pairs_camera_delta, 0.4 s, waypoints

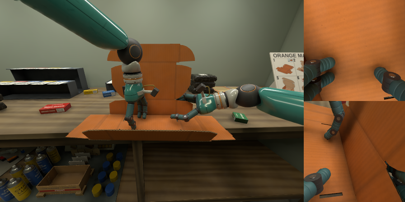R 98 32 429, -85 21 49, 24 -67 70, 66, tips 0 -42 145, 12 40 147, -12 42 146. L -53 73 388, 4 91 41, -31 40 -86, 54, tips 0 36 145, 12 -34 147, -12 -35 147. Base. Head -2 23. Camera 1056, 0 -92 -38

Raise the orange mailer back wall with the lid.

R: position x=-3 y=+5 z=+1 rotation rx=+1.5 ry=+1.4 rz=+0.6 grip=-2 thumb thumb_x=+0 thumb_y=+0 thumb_z=+0 index index_x=+0 index_y=-4 index_z=+0 middle middle_x=+0 middle_y=-1 middle_z=+0 | L: position x=-1 y=+9 z=+4 rotation rx=+1.0 ry=+0.1 rz=-0.5 grip=-1 thumb thumb_x=+0 thumb_y=+0 thumb_z=+2 index index_x=+0 index_y=+0 index_z=+0 middle middle_x=+0 middle_y=+1 middle_z=-1 | base forward=+0 left=+0 turn_left=+0.0
